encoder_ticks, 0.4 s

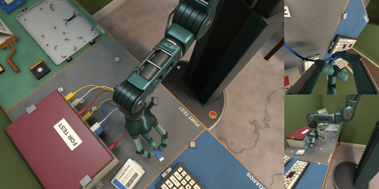R joints -22 7 85 5 -90 -71, 389 240 887, -3 71 -70, -4 70 71, 27, tips 0 29 107, 15 9 152, -16 9 151. Torso joints 823. Base. Camera 444 300 1594, -15 -31 -94, -87 50 -3
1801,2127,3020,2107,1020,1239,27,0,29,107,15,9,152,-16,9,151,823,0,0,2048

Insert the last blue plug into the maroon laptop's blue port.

1811,2014,3205,2090,975,1611,12,0,29,107,-9,-5,135,9,-5,135,823,0,0,2048
